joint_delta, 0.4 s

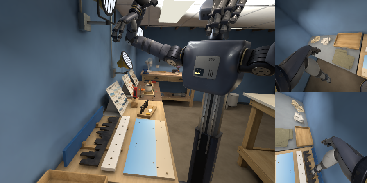R joints 130 64 -83 115 96 -98 52, 434 -268 662, 0 0 -100, 100 0 0, 96, tips 15 -12 123, 21 106 124, 4 106 125, -13 107 122, -28 104 102. L joints 128 45 -83 111 94 -97 66, 458 157 669, 0 0 -100, -100 0 0, 96, tips 15 12 123, 21 -106 124, 4 -106 125, -13 -107 122, -28 -104 102. Torso joints 930. Base. Camera 908 313 614, -67 -70 -27, -73 68 4

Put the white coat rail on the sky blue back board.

R501501501501501499500500 L500500500501500500500500 B500500355
